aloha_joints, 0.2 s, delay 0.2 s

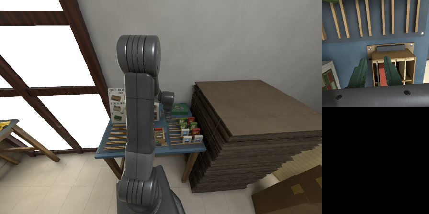R joints 28 31 102 1 46 77, 394 -250 944, 1 1 -100, -96 27 -1, 29. Torso joints 478. Base. Camera -89 -30 1530, 73 -26 -63, -34 -94 0
[0.492, 0.549, 1.773, 0.018, 0.810, 1.341, 0.26, 0.478, 0.000, 0.000, 0.000]

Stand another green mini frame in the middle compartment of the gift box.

[0.693, 0.660, 1.585, 0.006, 0.894, 1.149, 0.26, 0.478, 0.000, 0.000, 0.000]
